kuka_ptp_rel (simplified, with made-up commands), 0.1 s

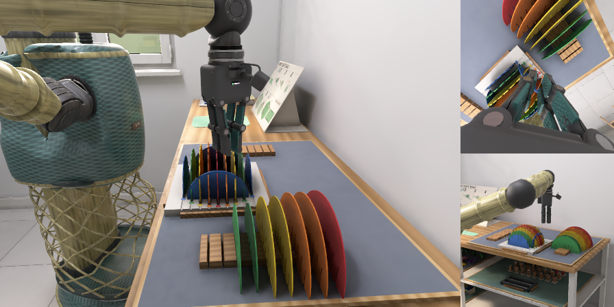R joints 144 60 47 108 -65 -89 78, 652 -388 179, -1 0 -100, -64 -77 0, 13. Torso joints 466. Camera 781 -880 364, -22 90 -38, 97 24 -1

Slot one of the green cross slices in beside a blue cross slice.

PTP_REL {A1 0.28, A2 0.24, A3 -1.50, A4 -1.85, A5 -0.49, A6 0.18, A7 3.67}
